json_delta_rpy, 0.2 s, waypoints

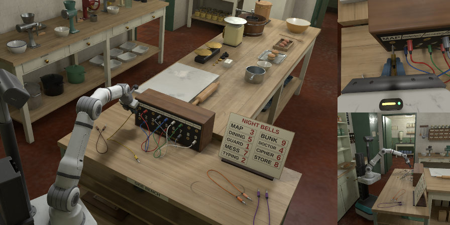R 677 402 153, 45 18 -87, 35 -94 -1, 13. Base. Camera -282 -1109 1297, 53 65 -54, 80 -60 6

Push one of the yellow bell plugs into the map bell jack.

{"arm": {"position": {"x": 8.9, "y": 3.2, "z": -0.3}, "rotation": {"roll": 0.1, "pitch": 0.1, "yaw": 0.0}, "grip": 0.00}}
